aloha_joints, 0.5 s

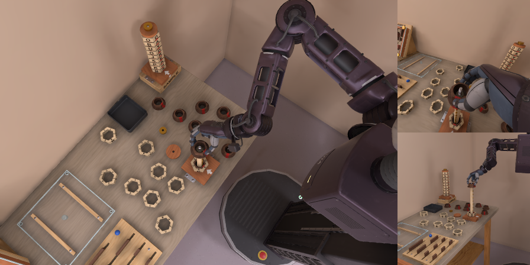R joints 93 19 -118 130 21 -66 146, 402 95 262, 0 55 -84, 100 0 0, 35, tips 13 16 104, 20 64 105, 5 64 105, -9 36 47, -18 35 43. Torso joints 757. Base. Camera 265 278 1083, 20 -25 -95, -79 -61 0
[1.627, 0.339, -2.061, 2.265, 0.373, -1.148, 2.555, 0.43, 0.013, 0.016, 0.104, 0.020, 0.064, 0.105, 0.005, 0.064, 0.105, -0.009, 0.036, 0.047, -0.018, 0.035, 0.043, 0.757, 0.000, 0.000, 0.000]

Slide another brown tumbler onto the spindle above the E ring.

[1.284, 0.348, -2.079, 2.052, 0.090, -1.097, 2.487, 0.25, 0.013, 0.034, 0.100, 0.019, 0.054, 0.103, 0.005, 0.054, 0.103, -0.009, 0.036, 0.047, -0.018, 0.035, 0.043, 0.759, 0.000, 0.000, 0.000]
